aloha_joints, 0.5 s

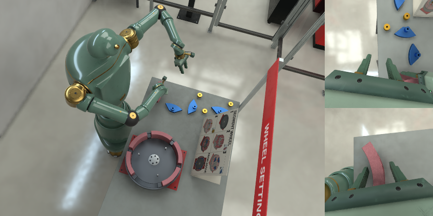R joints 76 -11 -100 77 -110 62 -45, 316 221 905, -20 45 -87, 92 40 0, 60. L joints 112 90 -112 131 -133 82 21, 398 392 1032, 38 1 -92, 2 -100 0, 44. Torso joints 371. Base. Camera 687 -527 2307, -18 41 -90, 85 52 6
[1.951, 1.579, -1.950, 2.279, -2.319, 1.437, 0.368, 0.40, 1.330, -0.189, -1.753, 1.351, -1.927, 1.082, -0.777, 0.54, 0.371, 0.000, 0.000, 0.000]

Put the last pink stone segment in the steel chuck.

[1.950, 1.579, -1.951, 2.279, -2.319, 1.437, 0.368, 0.40, 1.332, -0.188, -1.752, 1.352, -1.926, 1.083, -0.778, 0.01, 0.371, 0.000, 0.000, 0.000]
